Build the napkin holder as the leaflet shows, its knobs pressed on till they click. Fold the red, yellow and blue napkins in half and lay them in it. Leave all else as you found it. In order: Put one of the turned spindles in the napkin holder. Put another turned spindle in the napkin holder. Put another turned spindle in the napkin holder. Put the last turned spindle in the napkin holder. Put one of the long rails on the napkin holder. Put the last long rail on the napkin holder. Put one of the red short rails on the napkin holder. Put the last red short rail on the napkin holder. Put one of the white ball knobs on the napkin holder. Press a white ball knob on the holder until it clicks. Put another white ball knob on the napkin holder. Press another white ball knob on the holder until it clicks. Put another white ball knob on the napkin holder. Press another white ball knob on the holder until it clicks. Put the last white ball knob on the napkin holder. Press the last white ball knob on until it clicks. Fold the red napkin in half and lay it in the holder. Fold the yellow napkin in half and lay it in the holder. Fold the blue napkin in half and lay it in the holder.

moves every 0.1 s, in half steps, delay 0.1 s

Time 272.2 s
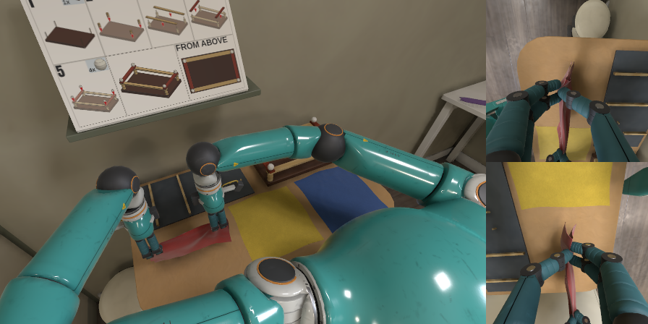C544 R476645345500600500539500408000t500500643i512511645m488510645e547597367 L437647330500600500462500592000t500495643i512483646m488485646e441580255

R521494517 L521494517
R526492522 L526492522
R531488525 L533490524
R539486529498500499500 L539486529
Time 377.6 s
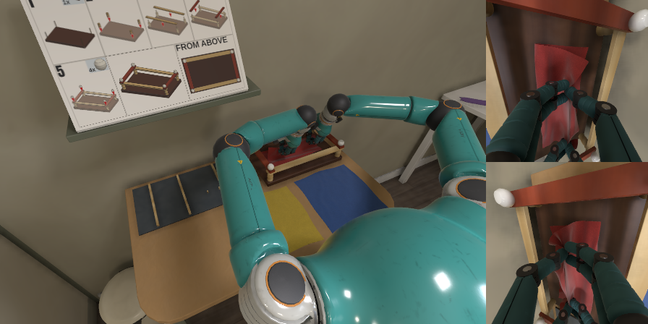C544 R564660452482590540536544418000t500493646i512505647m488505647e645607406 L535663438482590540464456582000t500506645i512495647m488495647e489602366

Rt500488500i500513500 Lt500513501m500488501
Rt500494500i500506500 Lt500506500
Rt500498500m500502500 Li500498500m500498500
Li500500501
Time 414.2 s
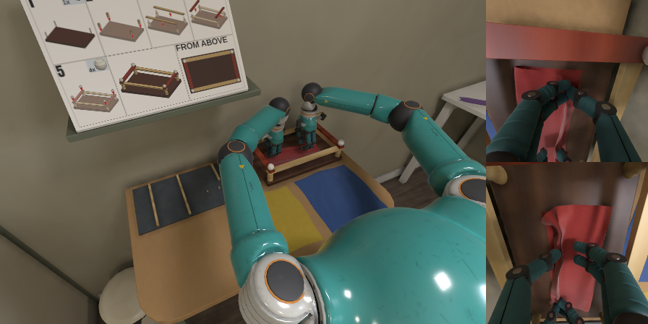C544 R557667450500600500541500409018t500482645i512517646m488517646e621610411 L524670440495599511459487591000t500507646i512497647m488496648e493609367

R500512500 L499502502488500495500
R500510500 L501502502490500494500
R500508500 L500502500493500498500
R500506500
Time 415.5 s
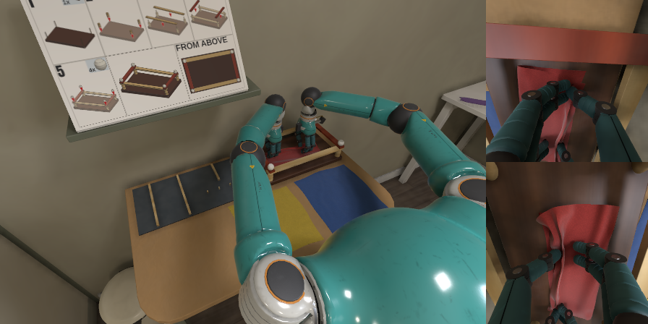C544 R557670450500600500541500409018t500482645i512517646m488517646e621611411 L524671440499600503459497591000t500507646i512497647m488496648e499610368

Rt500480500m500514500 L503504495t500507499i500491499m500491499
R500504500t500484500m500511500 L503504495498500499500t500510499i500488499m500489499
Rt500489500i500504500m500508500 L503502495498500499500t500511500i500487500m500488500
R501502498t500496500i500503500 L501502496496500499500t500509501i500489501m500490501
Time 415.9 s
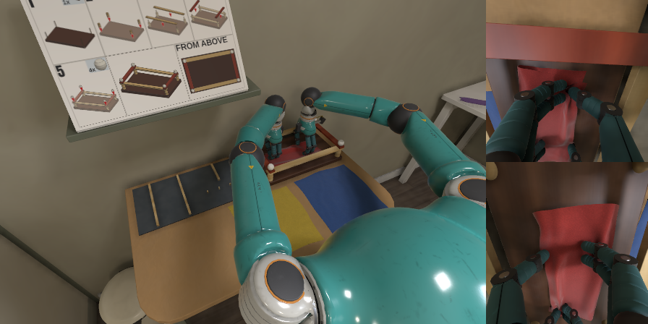C544 R557670450500600500541500409052t500461645i512530646m488531646e621611411 L524672439500600501459499591009t500514645i512488646m488488646e498610368

Rt500506500i500496500m500497500 L501502498t500506501i500492501m500492501
Rt500517498i500489498m500488499 Li500494501
Rt500524495i500483496m500482497 Lt500499500i500501500m500501500
Rt500521494i500485496m500483496 Lt500492497i500507498m500508498
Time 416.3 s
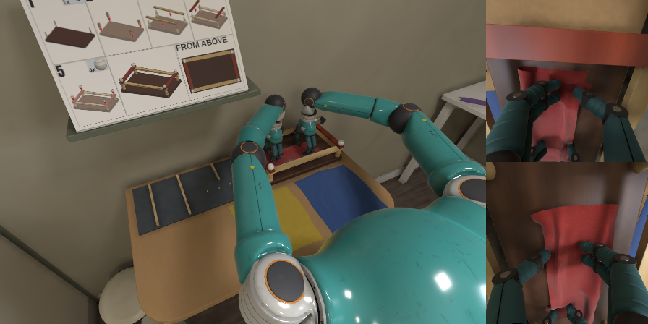C544 R557670449500600500541500409031t500474643i512522645m488523645e621611411 L524672438500600500459500591018t500518645i512483646m488483646e499610368

Rt500511498i500491499m500489498 Lt500485494i500512496m500513496
Rt500489504i500512503m500511503 Lt500483492i500513495m500514494
Rt500483505i500517504m500517504 Lt500490496i500508498m500509497
Lt500499501i500502501m500502500
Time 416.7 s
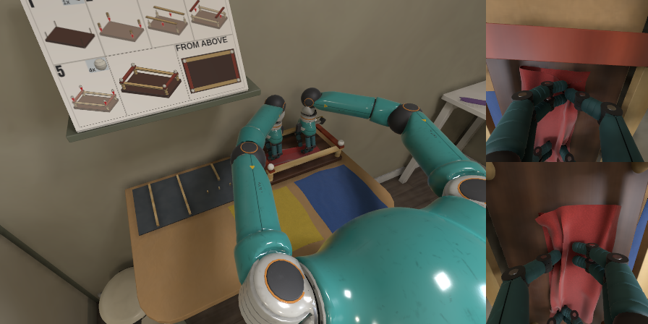C544 R557671449500600500541500409023t500479643i512519645m488519645e621611411 L524672439500600500459500591000t500505640i512493643m488494643e499611368

R500502500t500491502m500510501 L500500500t500503503i500499502m500499502
Rt500496501m500507501 Lt500504503i500498502m500498502
Rt500499500i500503500m500506500
Rm500505501 L500500500t500503502i500498501
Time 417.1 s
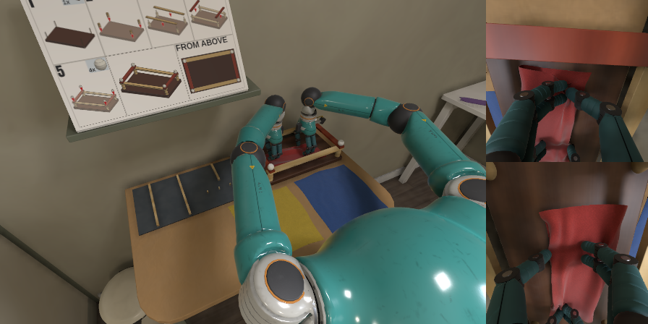C544 R557670449500600500541500409046t500467646i512530646m488530646e621611411 L524672438500600500459500591000t500508643i512492645m488492645e499611368

Rt500501500i500503500m500505501 Lm500499501
Lt500502501i500498501m500498501
Rm500503501 Lt500502501
Ri500499500
Lt500502501i500498501
Rm500502501 L500500500
L500496500
L500494500
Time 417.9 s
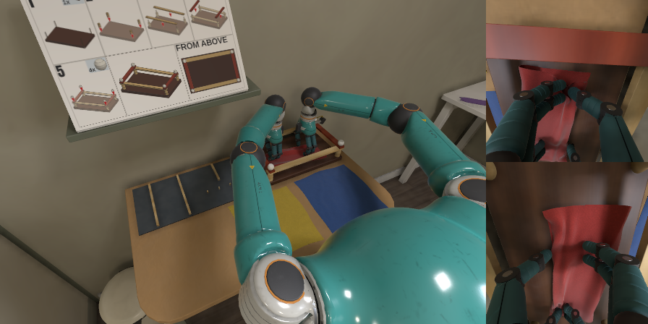C544 R557670449500600500541500409047t500468646i512531646m488532646e621611411 L524672438500600500459500591003t500511645i512490646m488491646e499610368

Rm500502501 L500492500
Lt500506501i500495501m500494501
Rm500501501
Li500496500
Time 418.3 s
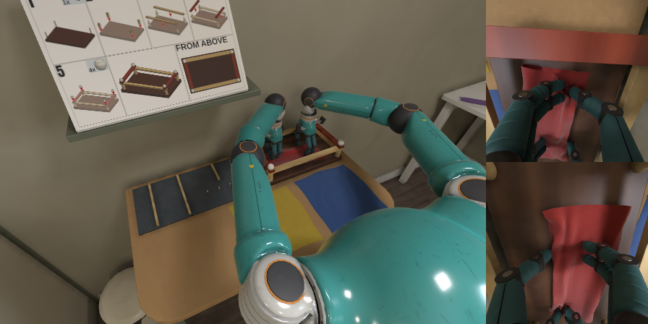C544 R557670449500600500541500409046t500468646i512531646m488532647e621611411 L524671438500600500459500591011t500515646i512487647m488487647e499610368

hold
hold
R501496502502500501500 L500490500504500501500t500501500i500498500m500499500
R499488502504500501500 L502482499509500504500t500507500i500492500m500492500
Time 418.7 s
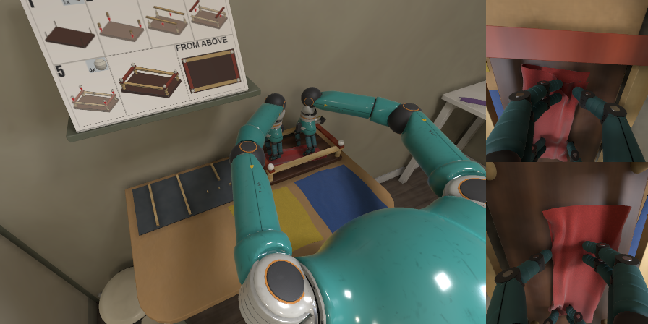C544 R557670449500600500541500409046t500468646i512531646m488532647e621611411 L525671438500600500459500591015t500517646i512485646m488485647e499610368

R499478502507500502500 L499474498514500507500
R498474501509500504500m500499499 L501474496516500506500
R500472500510500506500m500498499 L502472493519500508500
R500472500512500505500 L504474493521500509500
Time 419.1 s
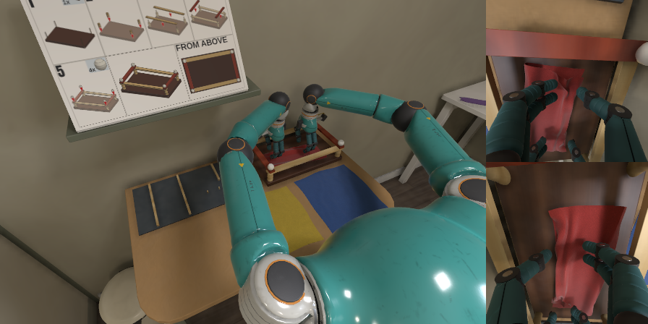C544 R557665450498600506541506409047t500468646i512531646m488532647e623609411 L525665438495599511459488591029t500524646i512478646m488478647e491606367

R501468498516500506500 L506472490523500510500
R502464493519500508500 L507470486526500512500
R502462493521500509500 L507470486525500510500
R502464493519500509500 L505474488523500508500
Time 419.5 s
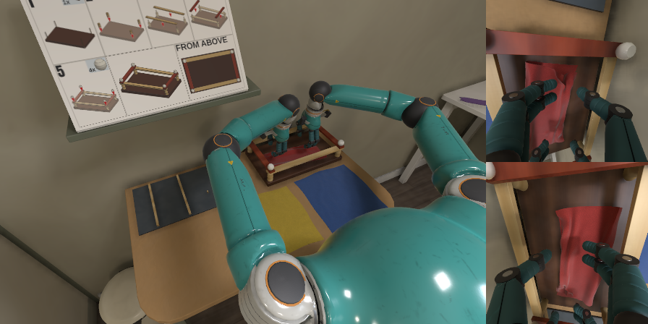C544 R557657449492598520540522411046t500468646i512531646m488531647e631605410 L526658436486594531462466586030t500524646i512477646m488477647e482599363

R501478496512500507500 L503486495514500507500
hold
hold
L500500500
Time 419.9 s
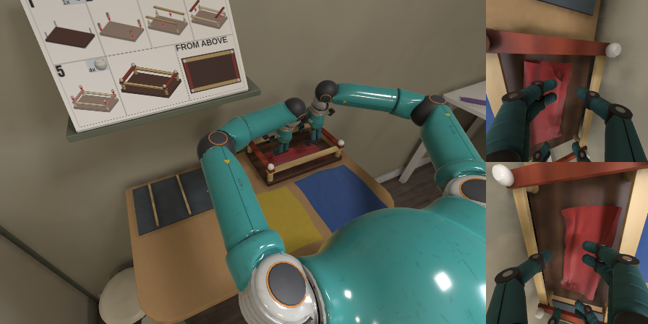C544 R557654449489596525539528412046t500468646i512531646m488531647e634604409 L526656435483591537463459583030t500524646i512477646m488477647e480597363

hold
R501498496t500495500i500505500m500505500 L503498495t500508500i500492500m500492500
R505494488 L503494489t500513500i500487500m500487500
R509488479502500499500 L506486478502500501500
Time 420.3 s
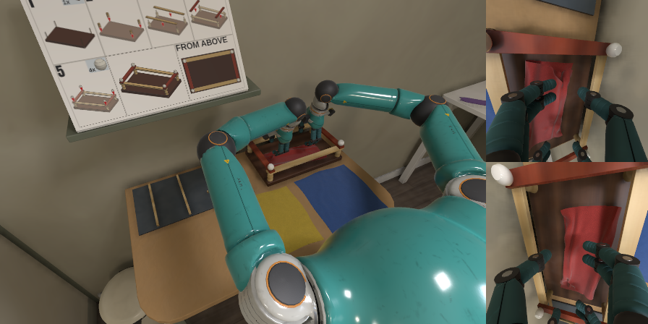C544 R557654448489596525539528412050t500466646i512533646m488533647e634604409 L526656435483591537463459583036t500527646i512474647m488474647e480597363

R511482470502500501500 L512480466
R515478461502500501500 L513478455
R516476450502500501500e528476488 L514478445
R517482438500500500500e528478488 L515484432495500497500
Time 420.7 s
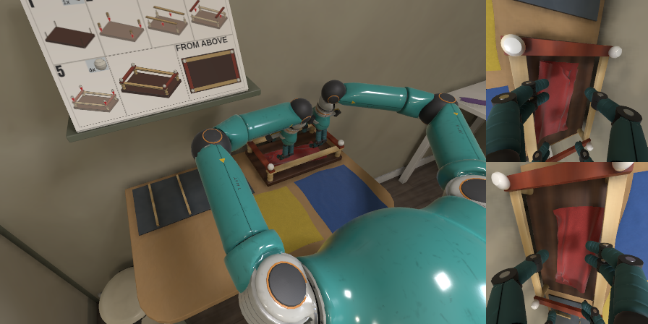C544 R561649439488595528539530413055t500463646i512536646m488536647e640600407 L529651425483591539463458583055t500536646i512465646m488464647e477592360

R516490428493500498500 L513492422486500493500
R514500422488500495500 L509502417480500493500e476492488
R511494423489500497500 L508496419480500493500
R502502421488500495500 L497502420481500492500
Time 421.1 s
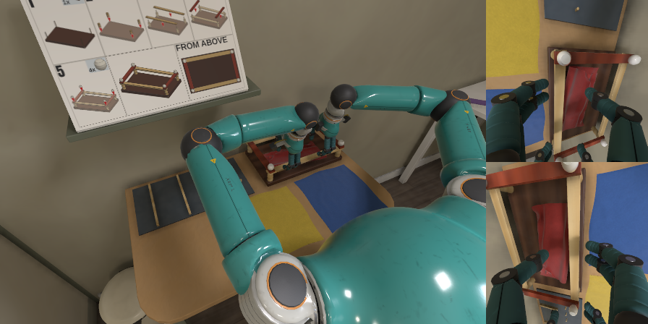C544 R564648425490597523539525412055t500463646i512536646m488536647e644598406 L531650410487594530462467586055t500537646i512464646m488464647e473590358

R486506425488500495500 L478508423483500492500
R468508428489500497500 L458510428486500493500
R457512431489502497500 L449512433486502493500
R453514432491502496500 L448514435486502495500
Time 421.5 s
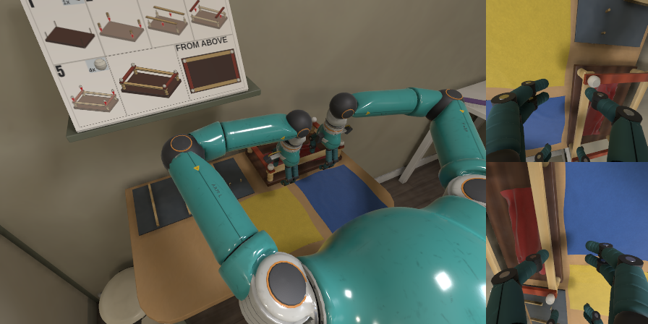C544 R559650407493599515539516410055t500463646i512536646m488536647e637599408 L524651391493598518461480590055t500537646i512464646m488464647e460591350

R453514432490500494500e433498513 L445514434486500495500
R453514432491500496500 L445514434486500495500e442504445
R452514434489502497500 L445512434486502495500e445502440
R454518436489502497500 L446516436488502495500e448504437
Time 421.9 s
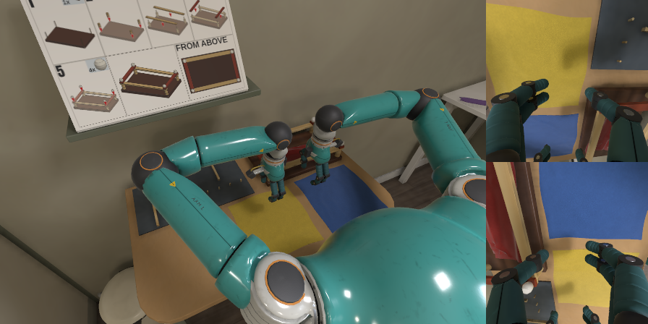C544 R549653392497600508539509408055t500463646i512536646m488536647e622599410 L513654376496600509461490591055t500537646i512464646m488464647e447592338

R457530439491500496500 L449526439489500497500e451510439
R460534444493500498500 L454532444491500496500
R469538452493502498500 L462540450491502498500
R476536463494502500500 L469538461493502498500
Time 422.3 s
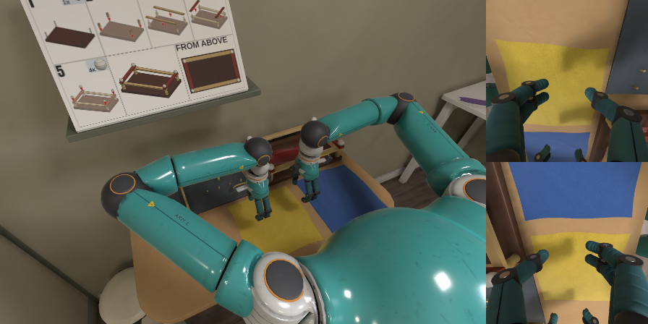C544 R541660379500600502538502408055t500463646i512536646m488536647e609603410 L503661364499600502461497592055t500537646i512464646m488464647e438596325

R483534474496500499500 L477534469
R487530483496500499500 L484532479496500499500
R494528491496500499500 L491530490496500499500
R498528499 L495528497496500499500
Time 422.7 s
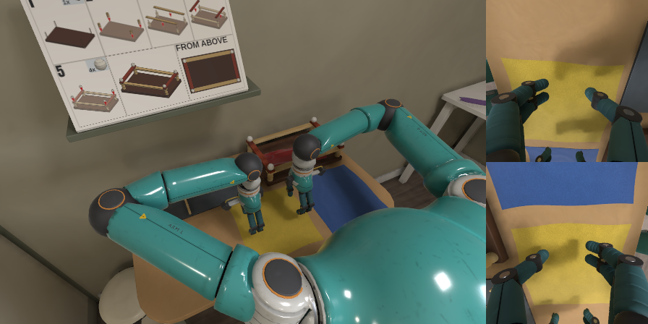C544 R538667375501600499538499408055t500463646i512536646m488536647e605608410 L499668359501600499462501592055t500537646i512464646m488464647e435599321

R500526500498500499500 L498526501
R500518500 L500518500498500499500
L500508500
hold
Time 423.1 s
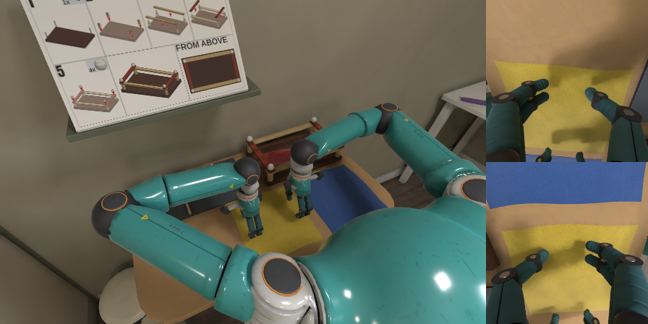C544 R538670375501600498538497408055t500463646i512536646m488536647e604610410 L499672359501600497462503592055t500537646i512464646m488464647e435601321

hold
R500508500 L500508500
R500516500 L500514500
R500520500 L500518500
R502518499 L500516500
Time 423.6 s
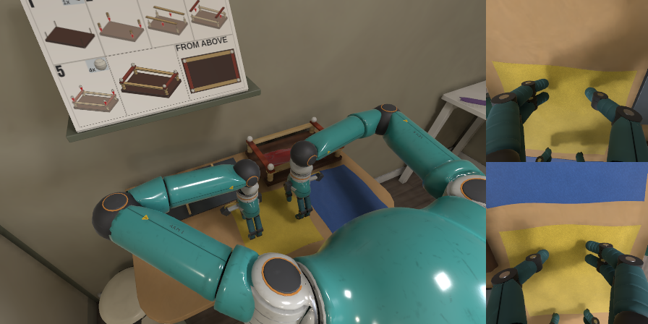C544 R538672375501600498538497408055t500463646i512536646m488536647e604611410 L499674359501600497462503592055t500537646i512464646m488464647e435602321

R500514500 L500512500
R500508500 L500508500
R500506500 L500506500
R500506500 L500506500
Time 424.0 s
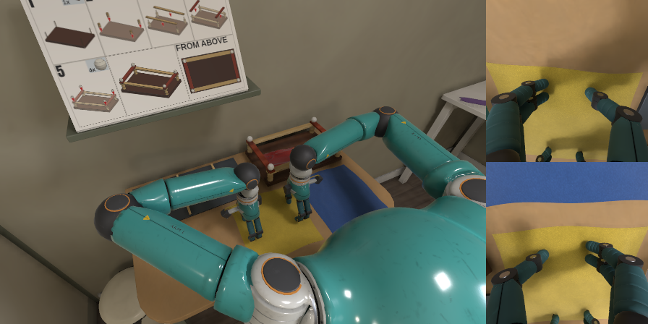C544 R538675375501600498538497408055t500463646i512536646m488536647e604613410 L499676359501600497462503592055t500537646i512464646m488464647e435604322

R500506500 L500506500
R500506500 L500508500
R500506500 Lt500501500
hold
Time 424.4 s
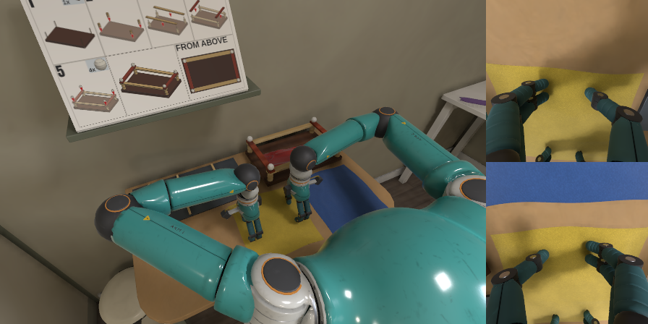C544 R538676375501600498538498407055t500463645i512536646m488536647e604613410 L499677359501600498462502592055t500536645i512464646m488464647e435604322

Rt500499500
Lt500502500
Rt500504500i500496500m500496500 Lt500497500i500504500m500504500
Rt500512500i500488500m500488500 Lt500489500i500512500m500512500
hold
Rt500499500i500489500m500489500 Lt500495500i500511500m500512500
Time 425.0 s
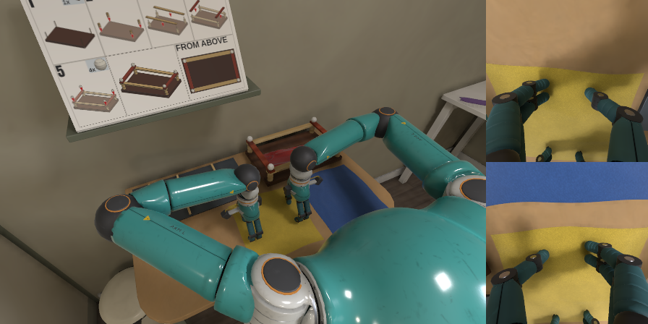C544 R538676375501600498538498407047t500466646i512530646m488531647e604613410 L499677359501600498462502592048t500534646i512470647m488468647e435604322

Rt500506498i500497499m500497499 Lt500493499i500503499m500504499
Rt500512497i500494498m500494498 Lt500487497i500505498m500507498
Rt500518497i500493498m500492498 Lt500482496i500507498m500509497
Rt500515497
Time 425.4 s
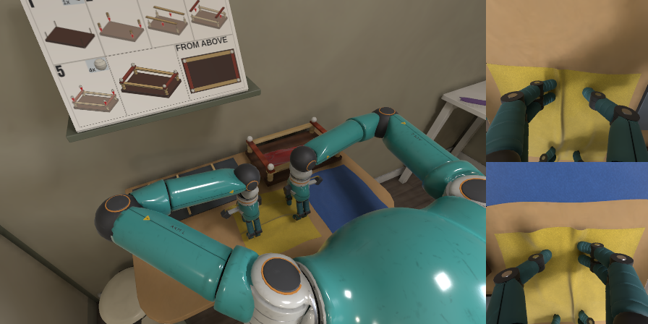C544 R538676375501600498538498407032t500473644i512522645m488523646e604614410 L499677359501600499462502592034t500529645i512478645m488477646e435604322

Rt500511498i500494499m500493499 Lt500488498i500507499m500506499
Rt500508498i500494499m500493499 Lt500492498i500506499m500506499
Rt500503500i500496500m500495500 Lt500496500
Rt500499502i500498501m500498501 Lt500500501i500503500m500502500
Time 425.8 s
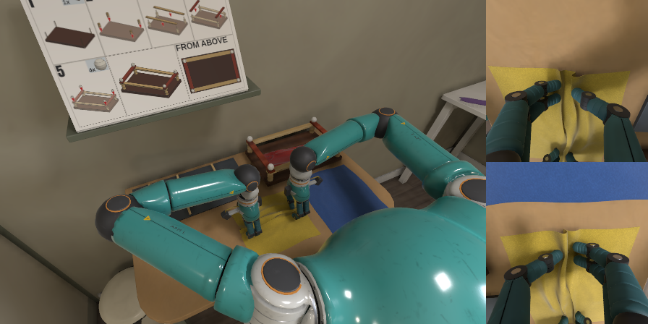C544 R538676375501600498538497408013t500486642i512515644m488516645e604614410 L499678359501600498462503592013t500514642i512484644m488484644e435604322

Rt500497502i500501501m500500501 Lt500502502i500501501m500499501
Rt500497502i500501501 Lt500504502i500500502m500498502
Ri500501501 Lt500504502i500499501
Rt500497502m500501501 Li500499501
Ri500501501
Rt500499501i500499500m500499500 Lt500504502i500498501m500498501
Rt500504499i500495499m500496499 L500500500t500509502i500493501m500493501
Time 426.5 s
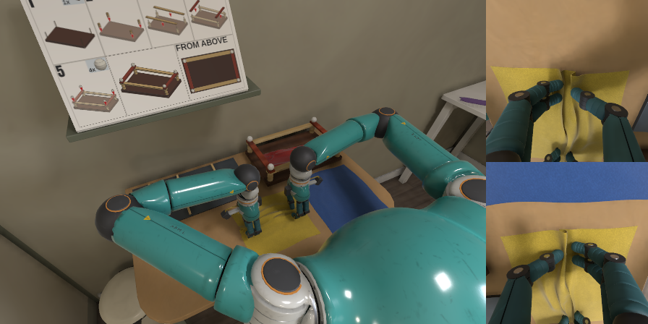C544 R538676375501600498538497408011t500486644i512514646m488515646e604614410 L499677359501600497462503592011t500514643i512486645m488485645e435604322

Rt500508497i500492497m500492497 L500498500t500516502i500486501m500486501
Rt500508497i500492498 L501496502t500517502i500483501m500484501
Rt500507498i500494498m500493498 L501494502t500516501
Ri500496499 L500494500
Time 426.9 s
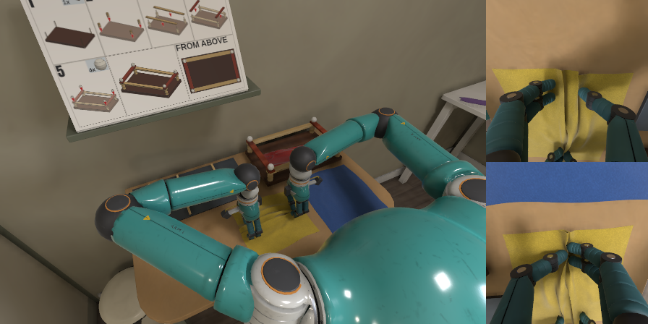C544 R538677375501600498538497408000t500493641i512507644m488508643e604614410 L499677359501600497462503592039t500529645i512473646m488472647e435604322

Rt500503499m500496500 L499496498t500503500
Rt500504499i500496499 L501496496
L503496495e502492501
Ri500495499m500496499 L503496495t500499500e505490503
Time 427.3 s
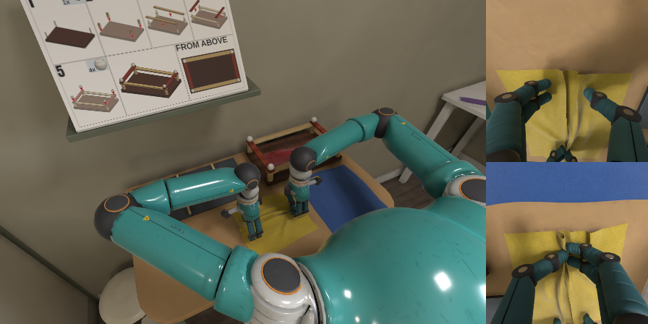C544 R538676375501600498538497408000t500494642i512507644m488506644e604614410 L499676358501600497462503592049t500534645i512468646m488469647e435603321

Rt500505498 L501496496
L501496496
Ri500495498m500496499
Rt500506498 L502498499
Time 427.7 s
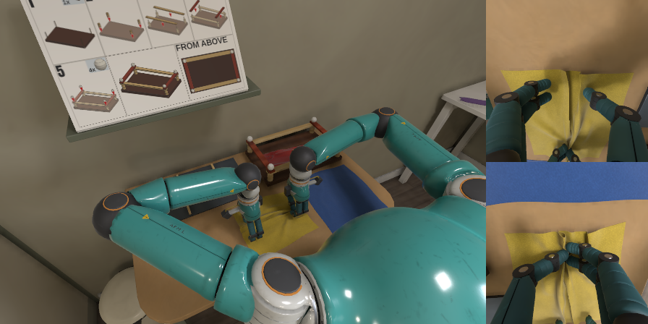C544 R538676375501600498538497408000t500494642i512506644m488505644e604614410 L500675357501600497462503592048t500534645i512468646m488469647e435602321

hold
L500500500
Ri500494498m500495498
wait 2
R500498500t500506497
R500494500
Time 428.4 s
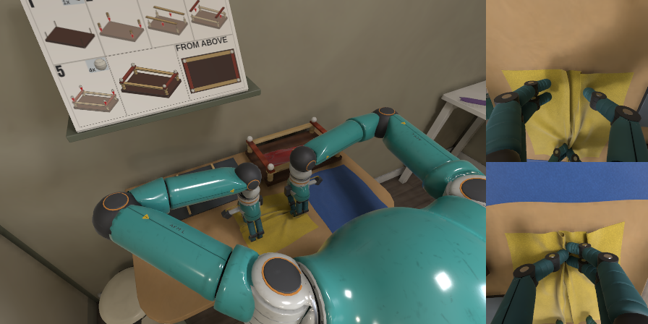C544 R538676375501600498538497408000t500494643i512506645m488505644e604614410 L500675357501600497462503592048t500534645i512468646m488469647e435602321

R500492500502500501500t500507497
R500490500
R500490500
R500490500
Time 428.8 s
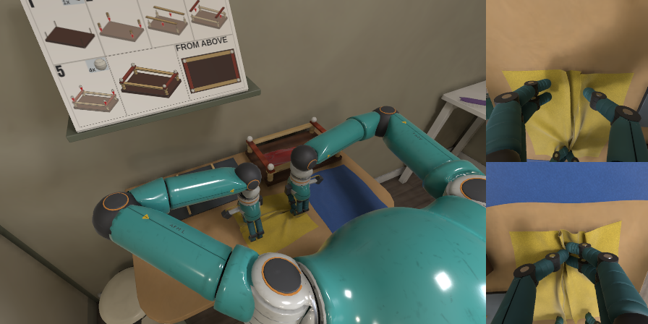C544 R538674375501600499538499408000t500494643i512506645m488505644e604613410 L500675357501600497462503592048t500534645i512468646m488469647e435602321

R500490500502500501500i500493497
R500490500
hold
R500498500
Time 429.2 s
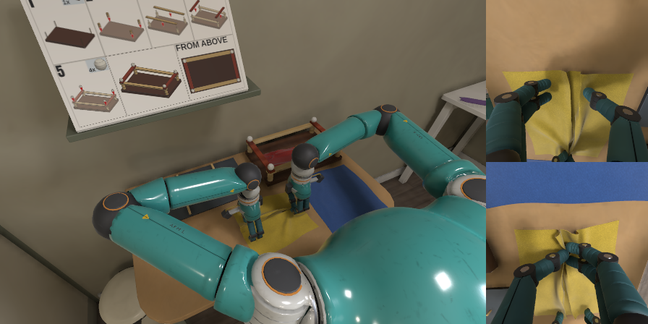C544 R538672375500600500538500408000t500494643i512506645m488505644e604611410 L500675357501600497462503592048t500534645i512468646m488469647e435602321

hold
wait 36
L502496499502500501500t500492500i500508500m500508500
L502492499t500488500i500512500m500512500
Ri500494498 L502490501502500501500t500488500i500512500m500512500
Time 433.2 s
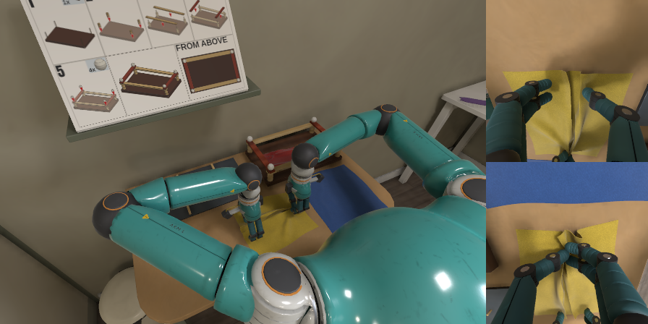C544 R538672375500600500538500408000t500495643i512505645m488505644e604611410 L500674357501600499462502592037t500528645i512474647m488474647e435601321

Rm500495498 L502492501502500501500t500488500i500512500m500512500
Lt500498499i500502499m500502499
Lt500493498i500505498m500506498
Rm500494498 Lt500499500i500501500m500501500
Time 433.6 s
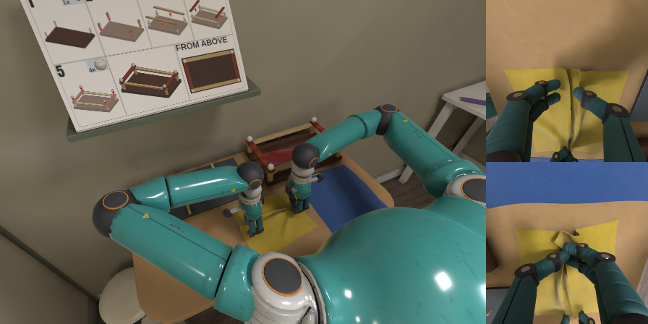C544 R538672375500600500538500408000t500496642i512502644m488505644e604611410 L500673357500600500462500592019t500519645i512482646m488483646e436601322

Lt500494499i500504499m500505499
Lt500492498i500507499m500507499
Rt500506497 Lt500501501i500499501m500499501
Ri500496498 Lt500498500i500502500m500502500
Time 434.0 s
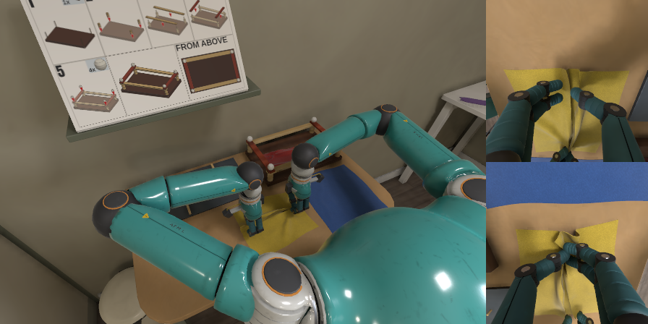C544 R538672375500600500538500408000t500496642i512502644m488504644e604611410 L500673357500600500462500592008t500512643i512487645m488488645e436601322

Lt500504502i500498501m500497501
Li500500501
Lt500502501
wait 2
L500504500
L500510500498500499500
L500512500
